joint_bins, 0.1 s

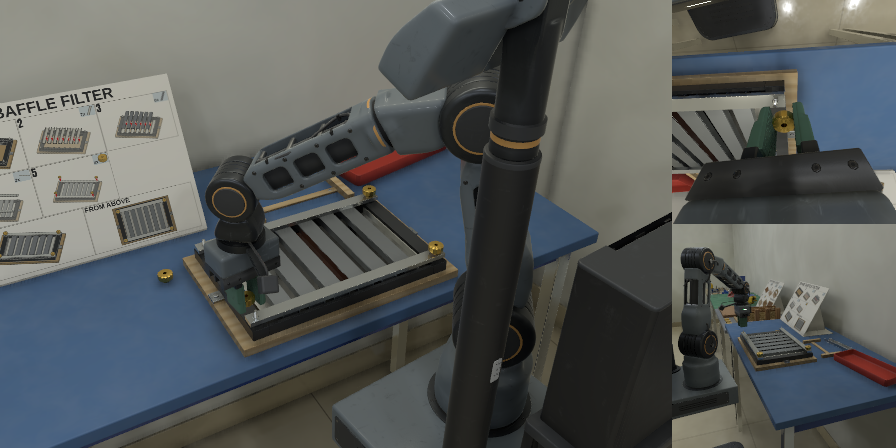R joints -45 3 117 0 60 -136, 314 257 77, 0 -1 -100, -3 100 -1, 23. Torso joints 394. Base. Camera -434 637 766, 67 -49 -56, -58 -81 1

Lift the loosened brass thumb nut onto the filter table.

127 131 125 129 129 165 0 128 128 128 128
